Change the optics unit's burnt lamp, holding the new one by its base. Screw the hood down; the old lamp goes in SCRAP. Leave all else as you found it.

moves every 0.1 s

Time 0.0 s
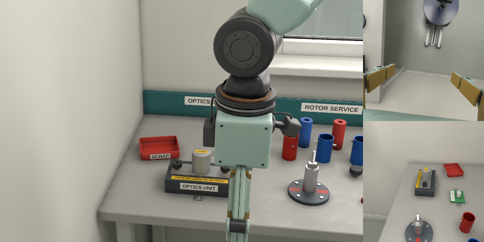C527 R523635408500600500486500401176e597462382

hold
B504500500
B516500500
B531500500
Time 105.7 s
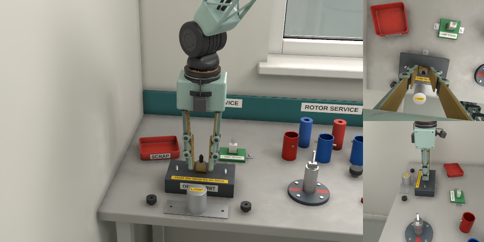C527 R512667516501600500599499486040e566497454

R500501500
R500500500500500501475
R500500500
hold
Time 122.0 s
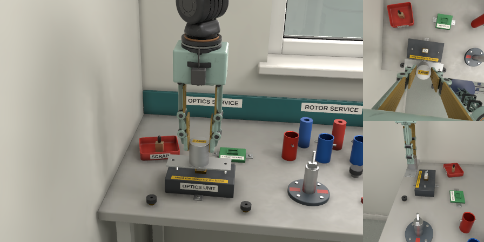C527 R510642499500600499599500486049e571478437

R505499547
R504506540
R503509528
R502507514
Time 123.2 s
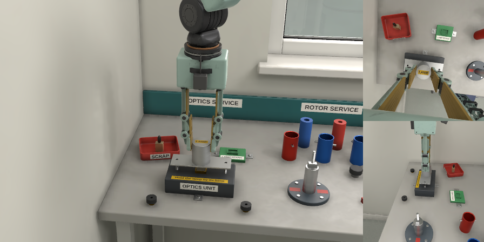C527 R512653517500600499599500486049e570489449

R500518500
R501512500
R500508500
R500508500
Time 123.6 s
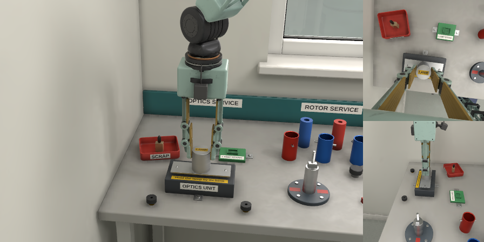C527 R512658517500600500599500486049e568492451

R500506500
hold
hold
R500501500500500500515
hold
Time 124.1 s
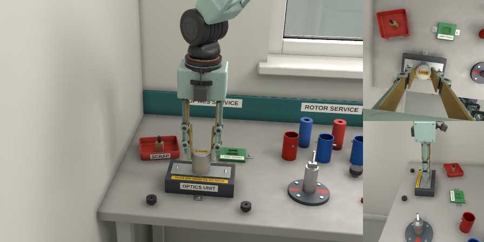C527 R512659517500600500599500486049e568493452

hold
hold
hold
hold
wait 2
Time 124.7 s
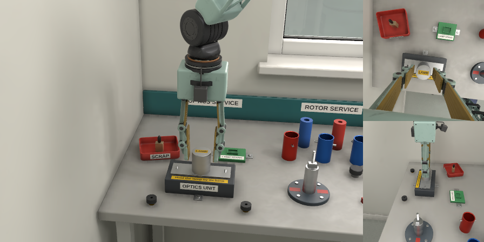C527 R512659517500600500599500486064e568493452

R500488499
R501477498
R507472493
R514478487500501500500
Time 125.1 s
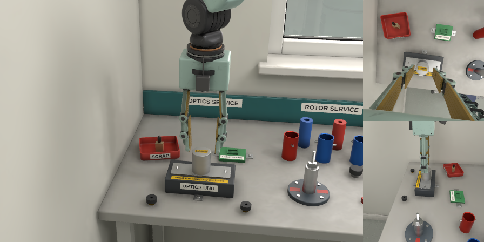C527 R514651515500600500599500485064e570488449

R524486477500506500500
R530491469500512500480
R534497465499516499500
R535501464499518499500
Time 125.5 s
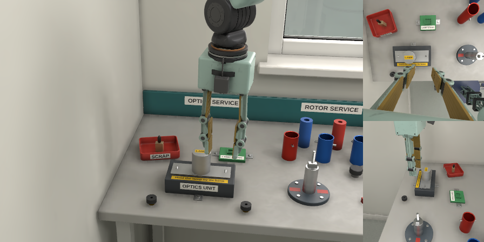C527 R527648502499600501595501468051e578477441

R534508466498519499500
R532516469498518499500
R525529476498516499500
R517536483499512498500
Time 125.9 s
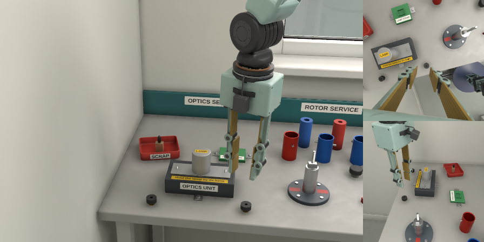C527 R538656490499600501584502446044e581473438

R509535491499506498500
R504527496499502499500
R501515500
hold
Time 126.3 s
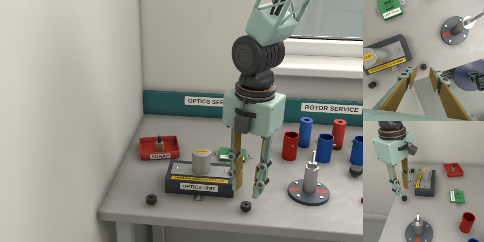C527 R540666488500600500582500443044e577479443

hold
hold
hold
R500508500
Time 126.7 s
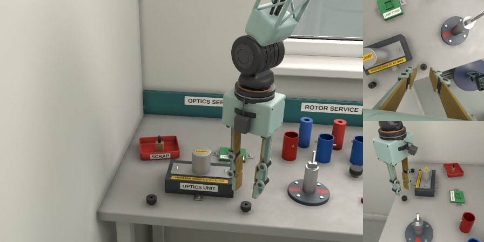C527 R540666488500600500582500443044e577479443

R501517500
R500524500
R500524500
R500522500
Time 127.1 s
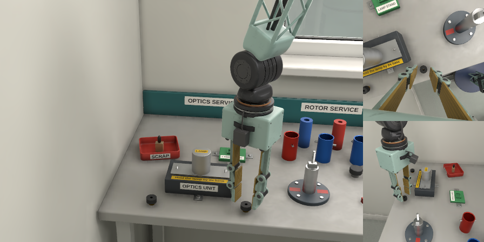C527 R540676488500600500582500443044e574485447

R501518500
R500511500
hold
hold
R501500500500500500476
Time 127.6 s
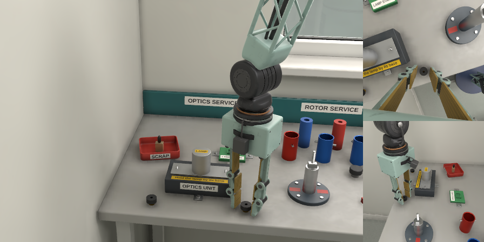C527 R540680488500600500582500443044e572488450

hold
R500500500
hold
hold
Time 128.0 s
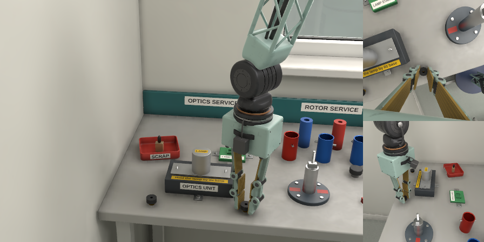C527 R540680488500600500582500443025e572488450

hold
R500500500500500500493
R500500500500500500504
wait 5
R500488500
R500476500
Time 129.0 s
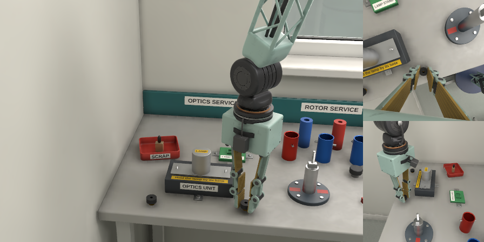C527 R540677488500600500582500443025e572487449

R500463501
R498461504
R495466512
R490476521
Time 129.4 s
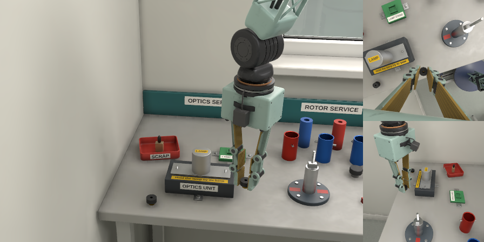C527 R539662491500600501582501443025e578478442

R485489532
R482496539
R481501542
R482503539
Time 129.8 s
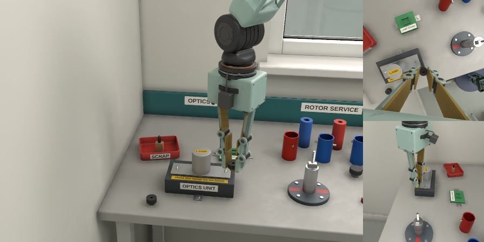C527 R532660507501600498582498443025e577483448

R487508529
R492511518
R496509508
hold
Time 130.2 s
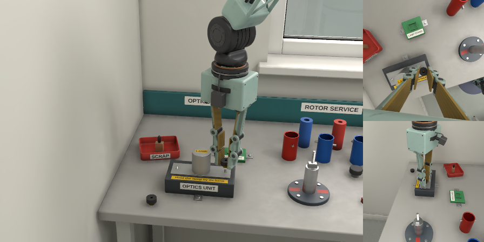C527 R529663514500600499582500443025e575489453

hold
R500500500
hold
R500504500
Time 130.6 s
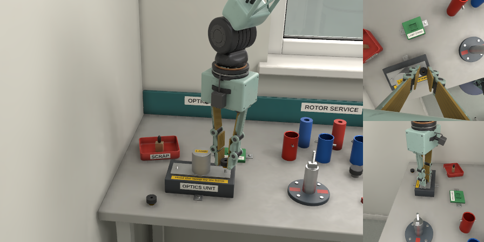C527 R529663514500600500582500443025e575489453

R501507500
R500509501
R500508500500503500500
R500505500500517500500
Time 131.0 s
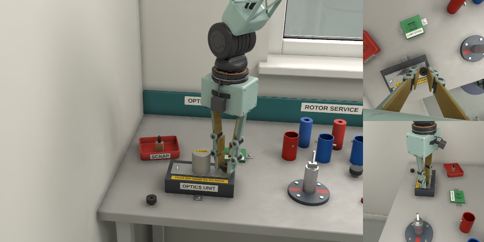C527 R529666514500600500581500441025e574491455

R500501500500532500500
R500501500500540500500
R500501500500541500500
R500501500500542500500
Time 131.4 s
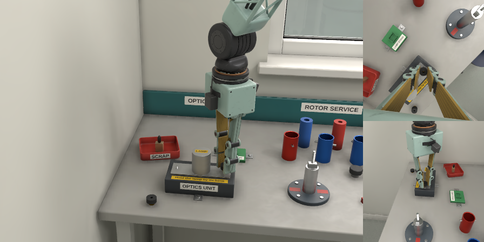C527 R529667514500600500534500406025e574491455

R500501500500542500500
R500501500500541500500
R500501500500541500500
R500501500500542500500
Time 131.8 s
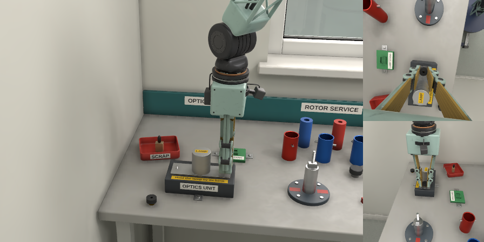C527 R529667514500600500474500403025e574491454

R500501500500542500500
R500501500500541500500
R500501500500541500500
R500501500500541500500
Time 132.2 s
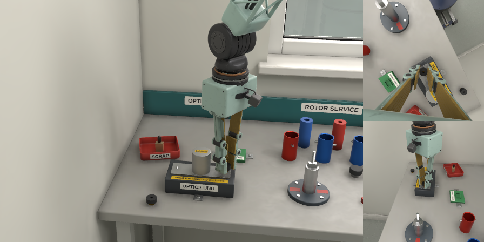C527 R529667514500600500429500430025e574491454

R500501500500541500500
R500501500500532500500
R500501500500516500500
hold
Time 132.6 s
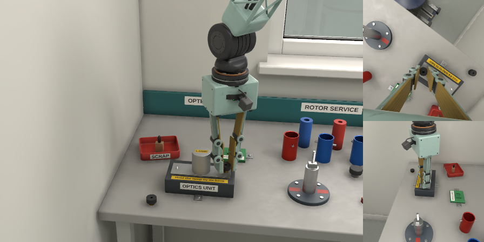C527 R529667514500600500405500468025e574491454

hold
R500500500500500500500
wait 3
R500500500500484500510
R500500500500468500508
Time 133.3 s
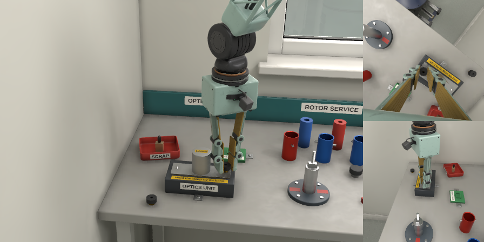C527 R529667514500600500408500460025e574491454

R500501501500461500500
R500500501500460500500
R500500500500460500500
R500500500500459500500
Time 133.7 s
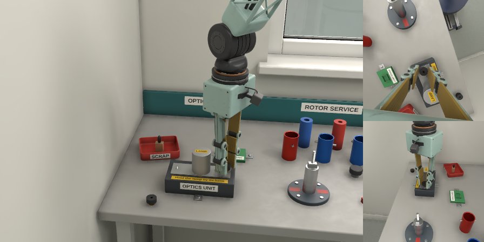C527 R529667514500600500445500416033e574491455

R500500500500459500500
R500500500500459500500
R500500500500459500500
R500500500500459500500
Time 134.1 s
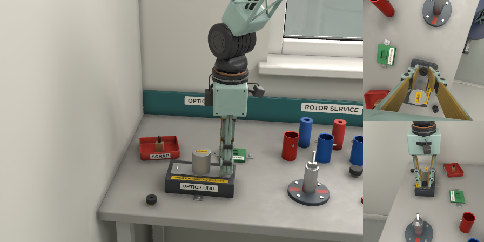C527 R529667514500600500503500400033e574491455

R500500500500459500500
R500500500500459500500
R500500500500459500500
R500500500500459500500
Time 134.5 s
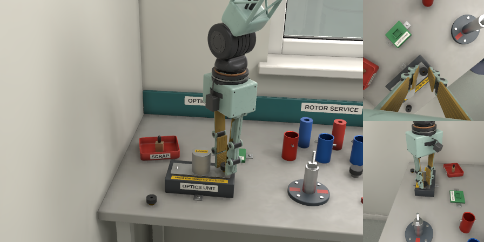C527 R529667514500600500559500419033e574491455

R500500500500471500488
R500500500500502500500
R500500500500529500500
R500500500500541500500
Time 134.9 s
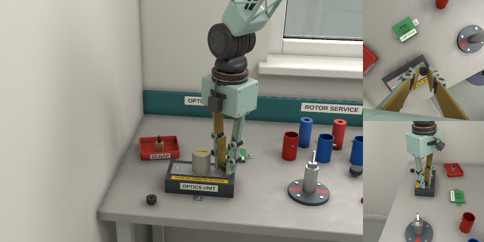C527 R529667514500600500563500423027e574491455

R500500500500542500500
R500500500500542500500
R500500500500542500493
R500500500500542500500
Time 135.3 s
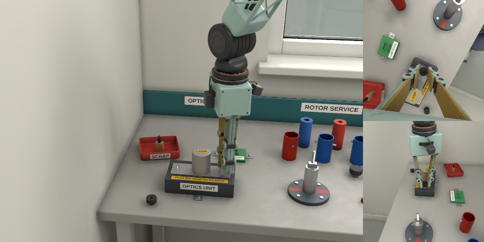C527 R529667514500600500507500400026e574491455

R500500500500541500500
R500500500500541500500
R500500500500541500500
R500499500500541500500
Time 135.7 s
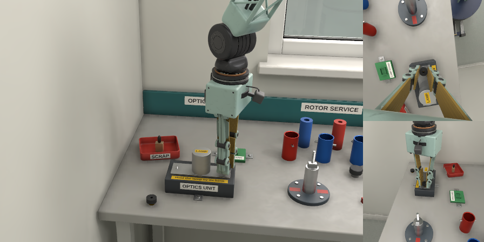C527 R529667514500600500449500414026e574491455

R500499500500541500500
R500500500500541500500
R500500500500539500510
R500499500500514500506
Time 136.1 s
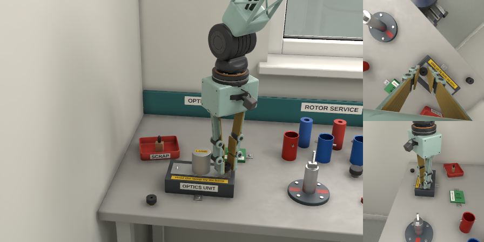C527 R529667514500600500410500457026e574491455

R500499500500482500500
R500500500500463500500
R500501500500458500500
R500500500500458500500
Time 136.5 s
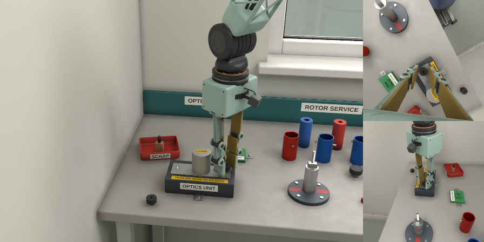C527 R529667514500600500433500426036e574491455

R500500500500459500500
R500500500500459500500
R500500500500458500500
R500500500501459500500
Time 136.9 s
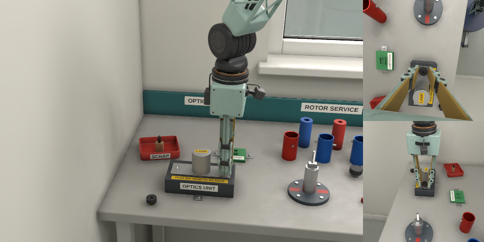C527 R529667514500600500480500402032e574491455

R500500500501459500500
R500500500500459500500
R500500500500459500500
R500500500500459500500
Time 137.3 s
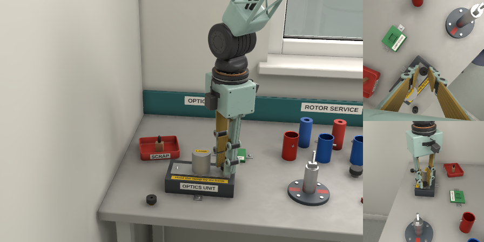C527 R529667514500600500547500411033e574491455

R500500500500459500500
R500500500500471500489
R500500500500502500500
R500500500500529500500
